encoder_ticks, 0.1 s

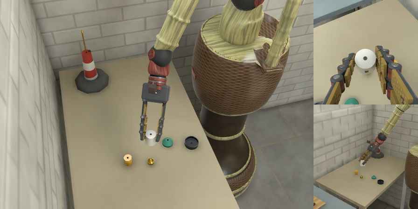R joints -24 -18 91 78 -80 -29 -136, 461 345 166, 25 65 -72, 93 -37 -1, 38. Torso joints 319. Camera 575 983 1086, -13 -64 -76, -98 20 1
1770,1840,3087,2932,1136,1713,503,38,319

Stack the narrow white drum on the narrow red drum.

1831,1797,3068,2986,1132,1720,520,0,319
